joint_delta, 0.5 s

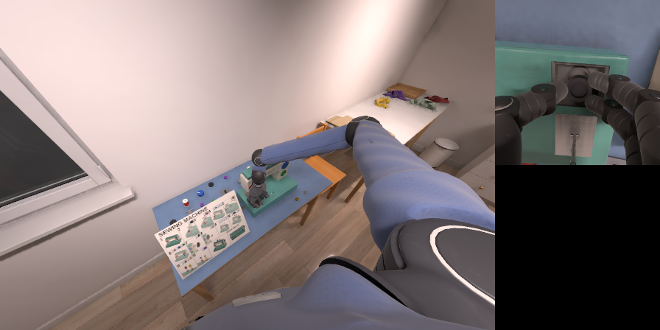R joints 73 45 -109 100 -62 -18 37, 656 -291 833, 0 -2 -100, -27 96 -2, 22, tips 0 -23 176, 15 22 178, -15 21 178. Torso joints 927. Base. Head -20 45. Camera 134 -35 1745, 66 -24 -71, -34 -94 0

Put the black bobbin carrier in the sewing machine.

R497498501494502504496485t500506498i500497499m500496499
